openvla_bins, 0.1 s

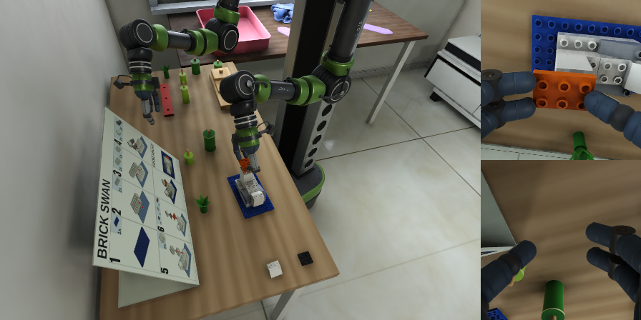R -287 -150 871, -2 64 77, -9 -76 64, 42, tips 0 -30 145, 12 29 147, -12 29 146. L 16 14 801, -2 66 75, 37 70 -61, 36, tips 0 26 129, 12 -26 130, -12 -26 130. Base. Camera 1464, 2 -65 -76

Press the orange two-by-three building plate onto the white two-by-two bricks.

128 128 128 128 128 128 84 128 128 128 128 128 128 128 128 128 128 129 129 128 128 128 42 128 128 128 128 128 128 128 128 128 128 128 128
